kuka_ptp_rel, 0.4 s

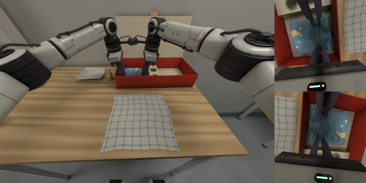R joints 103 4 -100 40 -69 84 -56, 625 -37 853, 7 17 -98, 100 2 7, 15. L joints 96 12 -81 50 92 -92 -49, 618 80 853, 7 -15 -99, -100 -4 -7, 14. Torso joints 195. Base. Head 0 43. Camera 153 0 1169, 73 0 -68, 0 -100 0

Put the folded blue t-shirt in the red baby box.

R: PTP_REL {A1 -0.22, A2 -0.76, A3 0.05, A4 -1.70, A5 0.05, A6 0.32, A7 -0.83}
R: GRIP(7.2)
L: PTP_REL {A1 0.11, A2 -0.79, A3 0.04, A4 -1.85, A5 -0.05, A6 -0.13, A7 -1.11}
L: GRIP(6.3)
